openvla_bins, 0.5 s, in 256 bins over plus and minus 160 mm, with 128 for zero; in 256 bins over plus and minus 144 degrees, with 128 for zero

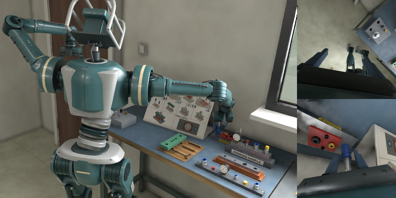R 413 167 1679, -6 71 70, -100 -4 -5, 45. L -440 -181 1649, -5 93 36, 98 11 -16, 110. Base. Camera 1597, 5 -93 -36

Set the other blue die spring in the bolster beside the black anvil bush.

127 83 108 128 129 128 104 128 128 128 128 128 128 255 128 128 128
